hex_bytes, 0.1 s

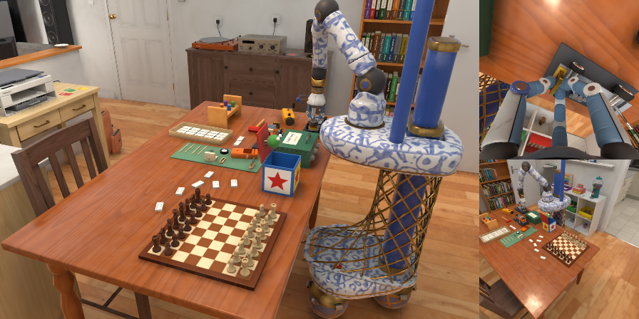R 372 684 1735, -2 100 -5, 37 5 93, 3, tips 0 -14 146, 7 5 145, -4 5 145. Base. Camera 760, 0 46 89, 100 0 0

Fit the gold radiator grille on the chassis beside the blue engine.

800800800800800800FFF800800800800800800800800800800800800
